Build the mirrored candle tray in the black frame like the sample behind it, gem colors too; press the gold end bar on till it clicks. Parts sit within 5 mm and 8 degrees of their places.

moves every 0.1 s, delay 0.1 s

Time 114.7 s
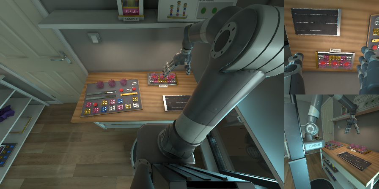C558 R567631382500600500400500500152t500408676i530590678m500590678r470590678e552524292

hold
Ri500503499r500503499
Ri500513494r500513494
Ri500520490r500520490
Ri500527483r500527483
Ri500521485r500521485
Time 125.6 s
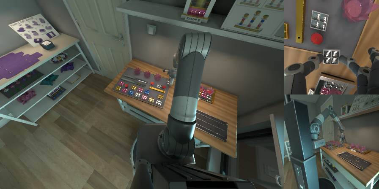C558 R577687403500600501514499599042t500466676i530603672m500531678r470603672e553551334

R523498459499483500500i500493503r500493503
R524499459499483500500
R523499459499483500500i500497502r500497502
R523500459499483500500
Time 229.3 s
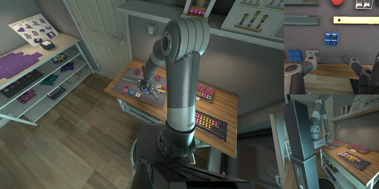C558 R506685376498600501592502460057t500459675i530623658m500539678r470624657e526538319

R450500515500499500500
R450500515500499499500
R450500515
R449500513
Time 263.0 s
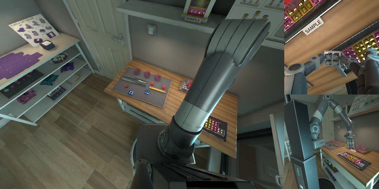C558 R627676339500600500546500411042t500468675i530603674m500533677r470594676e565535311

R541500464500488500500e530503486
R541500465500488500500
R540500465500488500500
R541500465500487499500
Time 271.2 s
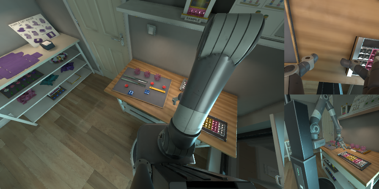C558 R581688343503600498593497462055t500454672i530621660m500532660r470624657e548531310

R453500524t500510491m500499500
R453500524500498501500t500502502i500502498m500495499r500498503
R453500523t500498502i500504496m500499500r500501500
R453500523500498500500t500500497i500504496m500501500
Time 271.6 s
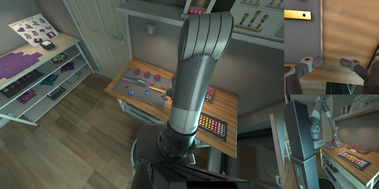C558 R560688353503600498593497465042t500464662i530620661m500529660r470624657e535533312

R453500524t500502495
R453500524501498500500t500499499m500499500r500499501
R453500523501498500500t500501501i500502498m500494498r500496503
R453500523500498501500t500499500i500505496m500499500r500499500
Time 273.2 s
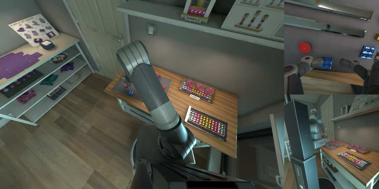C558 R475688395505600498597494475042t500466658i530622660m500531660r470625657e491559323

R466504518500499501500
R477507512500499501500
R488510507
R495506502
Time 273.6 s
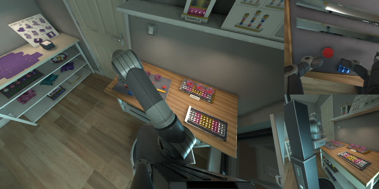C558 R462691402506600497597494477042t500466658i530622660m500531660r470625657e487568326

R499501501
hold
hold
hold
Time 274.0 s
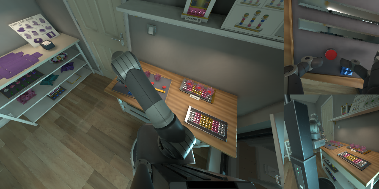C558 R461692402505600498597495477042t500466658i530622660m500531660r470625657e487568327

R501509500
R501517500501499500500
R500519500
R500514499
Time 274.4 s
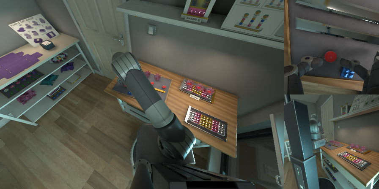C558 R461697402505600499597495478042t500466658i530622660m500531660r470625657e486571328

R501508499
hold
hold
hold
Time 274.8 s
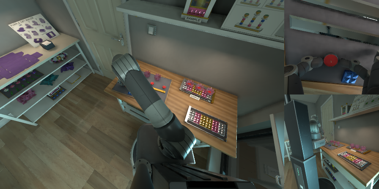C558 R461700402505600499597495478042t500466658i530622660m500531660r470625657e485572328

hold
Rt500505500i500503497m500496500
Rt500506500m500495500
hold
Rt500504500m500495500
Rm500495500
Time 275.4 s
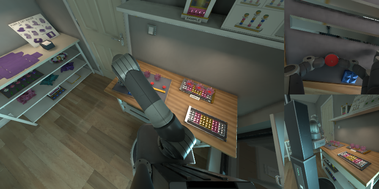C558 R461700402505600499597495478031t500472658i530621660m500526660r470625657e485572328

Rt500499499m500499499
Rt500500499i500501499m500496498r500497502
Rt500501499i500497502r500494505
Rt500503499i500495504m500496499r500493506
R500499500i500496503r500496503
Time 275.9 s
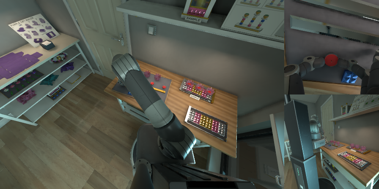C558 R461700402505600499597495478030t500471657i530616664m500525659r470617663e485572328

R500497500r500498502
R500494500t500503499i500500499m500495499r500498501
R500490500t500504499i500500499r500498501
R501485501500496500500i500499500m500494498r500496503
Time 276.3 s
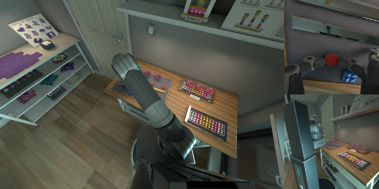C558 R461698402505600499597495478029t500472658i530609669m500524660r470612667e486570327

R502479504500492500500r500492505
R506474510500488501500i500502498r500493504
R511473517500484501500r500497502
R515476524500482501500r500496502
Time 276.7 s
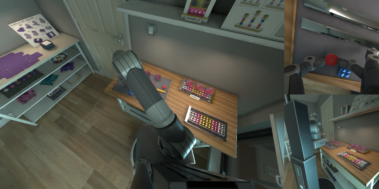C558 R463688405504600500600496492029t500472658i530603673m500524660r470605672e491565328

R518482528500482501500
R519487531499482501500
R520490532499482501500r500497501
R520493532500482501500r500497501
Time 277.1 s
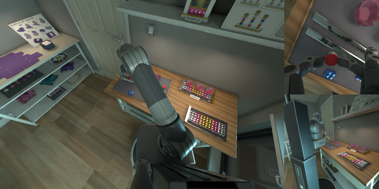C558 R471680418503600500598497521029t500472658i530602674m500524660r470601674e499568336

R520494533500482501500i500506496r500496502
R520496533500481501500r500496502
R521498534500481501500
R521499533500482501500
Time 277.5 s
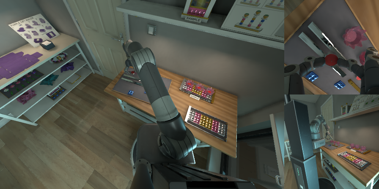C558 R480678433502600500588498548029t500472658i530603673m500524660r470597676e506577345

R520500533500483501500
R517503529500484501500
R514507523500486501500
R509510514500491501500
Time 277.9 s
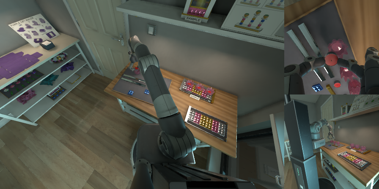C558 R488679446500600500572500569029t500472658i530603673m500524660r470596676e513594353

R504511507500495500500
R501507503
R500502501501499500500
hold
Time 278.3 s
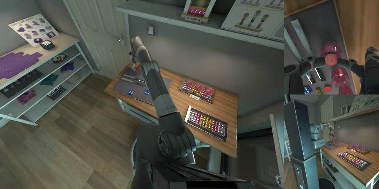C558 R490682449500600500567500574029t500472658i530603673m500524660r470596676e514599355

R500499499
hold
hold
R498507501500502500500
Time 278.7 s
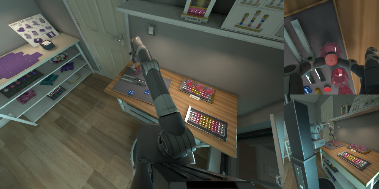C558 R490682449500600500567500575029t500472658i530603673m500524660r470596676e514598355

R496514501500504500500
R497516501
R499512500500501500500
R500506500
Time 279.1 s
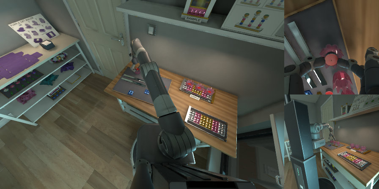C558 R488688450500600500569500572029t500472658i530603673m500524660r470596676e514604355

hold
R500500500
hold
Rt500503499i500504498m500495498r500499500
Rt500501500i500501499m500498500
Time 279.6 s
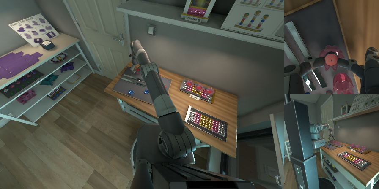C558 R488689450500600500570500572029t500472658i530603673m500524660r470595676e514604355

R500499500t500499500i500499500m500501500r500501500
R500498500t500498500m500503500r500501500
R500497500t500496500i500500501m500504500
R500496500t500491501i500509494m500510501r500512494
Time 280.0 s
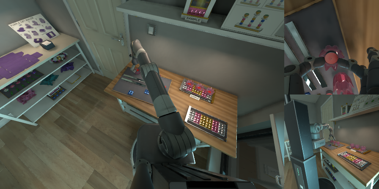C558 R488688450500600500570500572032t500471658i530603673m500526660r470596676e514604355

R500495500t500489508i500514490m500517514r500517490
R500494500t500479518i500515489m500517516r500516490
R500494500i500513490m500515513r500513491
R500494500i500509493m500508505r500513490
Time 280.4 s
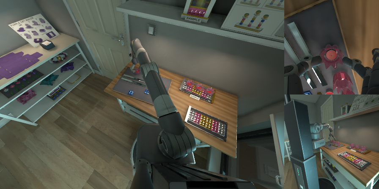C558 R488686450500600500570500572067t500455670i530617663m500545674r470612667e514603355

R500496500m500504502r500510492
R500497499
Ri500501499
R500500500r500501499
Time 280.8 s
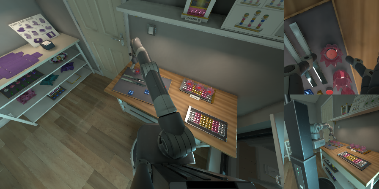C558 R488684450500600500570500572081t500446677i530624658m500551678r470624658e513602355

R500502500
R500504500
R500506500
R500508500
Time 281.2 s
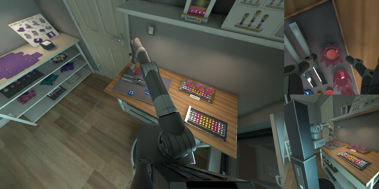C558 R488686450500600500570500572080t500447676i530625657m500551678r470624658e513603355

R500510500
R500511500
R500511500
R500509500
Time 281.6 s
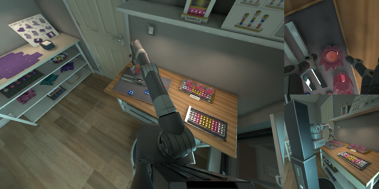C558 R488690450500600500570500572080t500447676i530625657m500551678r470624658e513605356

R500507500
R500505500
R500504500
hold
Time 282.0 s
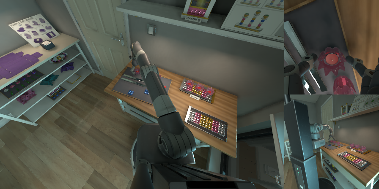C558 R488693450500600500570500572080t500447676i530625657m500551678r470624658e513607356

hold
hold
Rt500505499m500495499
hold
Rt500505498m500495498
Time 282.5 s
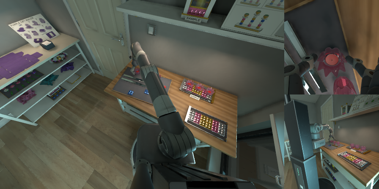C558 R488693450500600500570500572074t500450676i530625657m500547677r470624658e513607356

Rt500505495m500493493
Rt500505493m500494493
Rt500504493m500496493
Rt500504494m500501500
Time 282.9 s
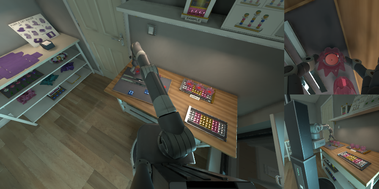C558 R488693450500600500570500572062t500456669i530625657m500541670r470624658e513607356

Rt500502502i500498501m500496501r500500499
Rt500504503i500494505m500490500r500496503
Rt500506502i500493506m500485497r500493506
R501496500t500508500i500492506m500488498r500493506
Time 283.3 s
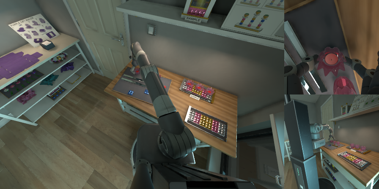C558 R488693450500600500570500572059t500456671i530620661m500539671r470616664e513607356

R501487499t500509497i500492506m500488496r500494504
R504476496i500492506r500495504
R509468490500501500500i500492505r500495503
R516468484i500492505r500494504
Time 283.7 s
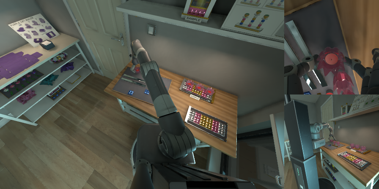C558 R490685448500600500570500571059t500457670i530610668m500539670r470610669e514595354

R522474478t500508498i500492505
R525480474i500492505r500495503
R529484470499501500500i500492504r500498501
R533488465
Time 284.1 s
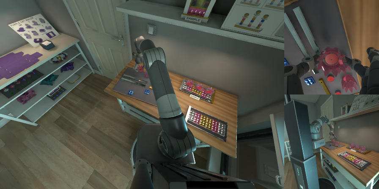C558 R501675437500600500571500571058t500457670i530600674m500539670r470604673e518571346

R537491463500501500500i500496502r500498501
R537494462i500497501
R537497462499501499500
R537499463r500498501
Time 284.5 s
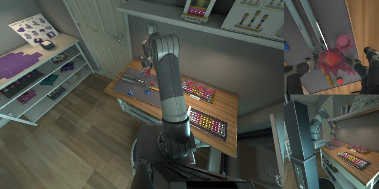C558 R517673420499600501572500570058t500457670i530595676m500539670r470602673e526553335

R537499463499501500500
R537499462499501500500
R536499462r500498501
R536499463499501499500
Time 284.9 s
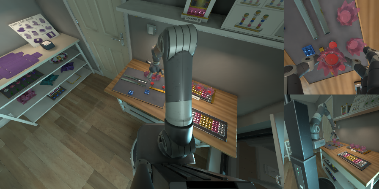C558 R534672403500600501572500569058t500457670i530595676m500539670r470601674e533542325

R536499463
R536499463499501500500
R537500463
R537500463499501500500
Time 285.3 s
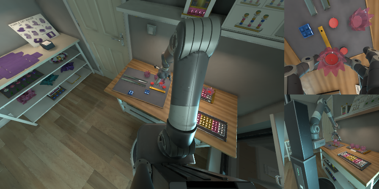C558 R550672387500600501573500568058t500457670i530595676m500539670r470600675e540535316

R537499463499502500500
R537499463
R536499463
R536499463
